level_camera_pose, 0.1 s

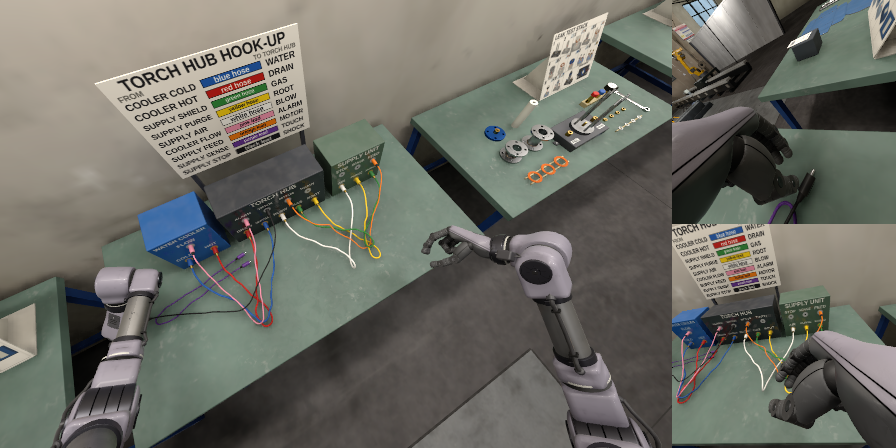R 242 595 199, -63 72 -29, -27 15 95, 23, tips 15 28 125, 22 66 125, 5 66 125, -11 40 66, -27 38 59. L -632 829 51, -7 100 1, 31 2 95, 23, tips 15 -28 124, 22 -66 125, 5 -66 125, -11 -40 66, -27 -38 59. Base. Head 0 64. Camera 874, 0 90 44, 100 0 0
R561649300437572471473515595023t500500500i500500500m500500500r500500500l500500500 L342707263493600501531502595023t500500500i500500500m500500500r500500500l500500500 B500500500 E500500

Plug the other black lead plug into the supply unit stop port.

R560649300437572471473515595023 L341711266493600500517502599024i500500501
